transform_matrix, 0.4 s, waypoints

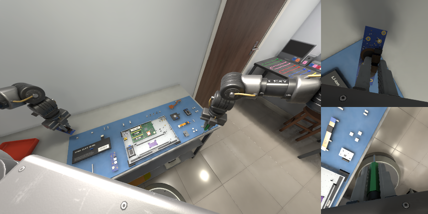R 506 -159 167, 0 0 -100, -15 -99 0, 16. L 325 667 119, 0 15 -99, 100 -4 0, 13. Base. Head 14 48. Camera 127 19 694, 65 16 -74, 24 -97 0
right matrix: 0.988 -0.153 -0.002 0.506 -0.153 -0.988 0.003 -0.159 -0.002 -0.002 -1.000 0.167; gripper: 0.016
left matrix: 0.040 0.999 0.004 0.325 0.987 -0.040 0.152 0.667 0.153 -0.003 -0.988 0.119; gripper: 0.013
base: 0.000 0.000 0.000
head: 0.243 0.836

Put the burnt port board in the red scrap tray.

right matrix: 0.988 -0.153 -0.002 0.506 -0.153 -0.988 0.002 -0.160 -0.002 -0.002 -1.000 0.167; gripper: 0.000
left matrix: -0.141 0.989 -0.042 0.236 0.967 0.147 0.206 0.791 0.210 -0.012 -0.978 0.112; gripper: 0.019
head: 0.241 0.836
